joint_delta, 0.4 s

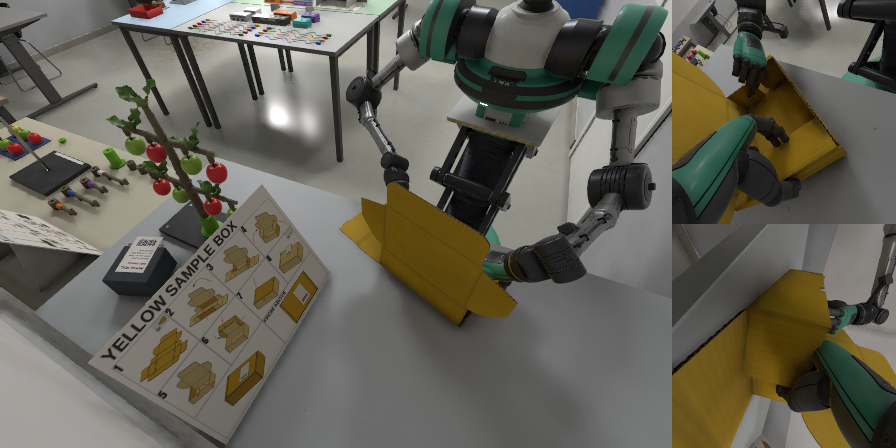R joints 32 45 -57 110 7 -22 -27, 527 -58 830, 87 -1 -49, 5 100 7, 0, tips 14 45 123, 16 56 126, 7 45 63, -10 43 56, -22 42 51. L joints 51 23 -27 69 68 -101 -79, 534 175 850, 0 10 -99, 19 98 10, 53, tips 15 -18 124, 24 -85 125, 7 -87 124, -10 -41 62, -21 -40 56. Torso joints 252. Base. Camera 1005 168 1497, -49 -44 -75, -61 79 -6

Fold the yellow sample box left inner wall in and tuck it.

R479491510492467512497500t507536477i509459473m500500500r500500500l501499501 L483496537456545509456499t500506501i499503501m500505502r500500501l500501503 T499 B500500500
